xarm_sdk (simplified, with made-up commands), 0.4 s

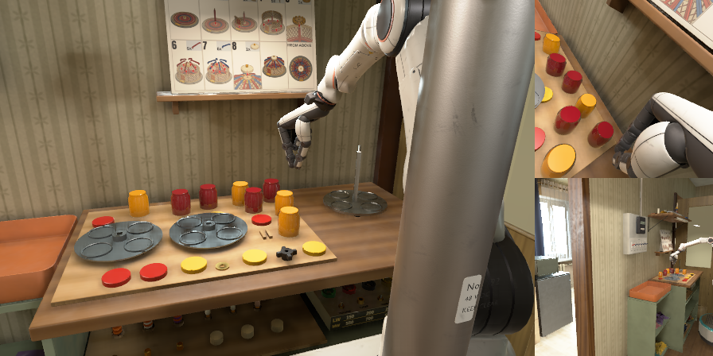R 746 -63 142, 0 0 -100, 88 48 0, 0, tips 21 54 176, 25 71 178, 9 62 101, -14 57 89, -30 56 81. Base. Camera -219 321 443, 90 -28 -32, -30 -96 1
arm.set_servo_cartesian([746.4, -62.5, 142.3, 179.8, 0.0, 118.4])
arm.set_gripper_position(0)
arm.move_thumb(20.7, 53.7, 176.3)
arm.move_index(24.7, 70.9, 177.7)
arm.move_middle(8.9, 61.8, 100.9)
arm.move_ring(-13.9, 57.3, 89.5)
arm.move_little(-30.3, 55.7, 80.7)
base.move(0.0, 0.0, 0.0)

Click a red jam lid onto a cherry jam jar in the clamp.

arm.set_servo_cartesian([724.4, -34.7, 135.5, 179.9, -0.1, 121.5])
arm.set_gripper_position(4)
arm.move_thumb(20.7, 45.5, 176.2)
arm.move_index(22.7, 90.7, 180.6)
arm.move_middle(8.9, 61.8, 102.6)
arm.move_ring(-13.9, 57.5, 91.2)
arm.move_little(-30.2, 56.0, 82.5)
